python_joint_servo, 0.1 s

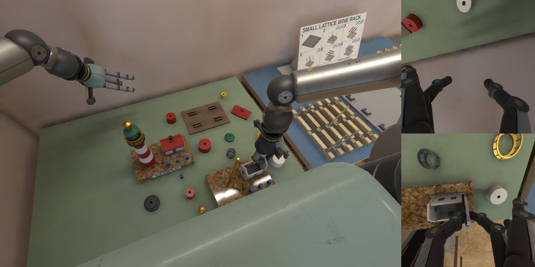R joints 98 68 -127 131 -73 -14 -121, 305 -350 905, -12 -9 -99, 3 -100 8, 0, tips 0 -10 144, 23 87 141, 0 7 146, -23 78 144. L joints 90 29 -99 74 -49 -9 21, 763 115 1031, 51 -24 -83, 39 92 -2, 61, tips 0 40 145, 23 -98 133, 0 -39 147, -23 -96 135. Torso joints 819. Base. Head -21 57. Camera 121 -26 1532, 50 -19 -84, -36 -93 0
right.servo_j([1.704, 1.190, -2.219, 2.287, -1.267, -0.242, -2.115])
right.gripper.move(0.000)
right.move_thumb(0.000, -0.010, 0.144)
right.move_index(0.023, 0.087, 0.141)
right.move_middle(0.000, 0.007, 0.146)
right.move_ring(-0.023, 0.078, 0.144)
left.servo_j([1.579, 0.498, -1.732, 1.291, -0.856, -0.159, 0.371])
left.gripper.move(0.061)
left.move_thumb(0.000, 0.040, 0.145)
left.move_index(0.023, -0.098, 0.133)
left.move_middle(0.000, -0.039, 0.147)
left.move_ring(-0.023, -0.096, 0.135)
torso.move(0.819)
base.move(0.000, 0.000, 0.000)
head.move(-0.365, 0.999)

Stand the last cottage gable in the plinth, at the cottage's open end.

right.servo_j([1.697, 1.184, -2.219, 2.284, -1.262, -0.245, -2.112])
right.move_thumb(0.000, 0.009, 0.134)
right.move_middle(0.000, -0.022, 0.128)
left.move_index(0.023, -0.102, 0.130)
left.move_ring(-0.023, -0.100, 0.132)
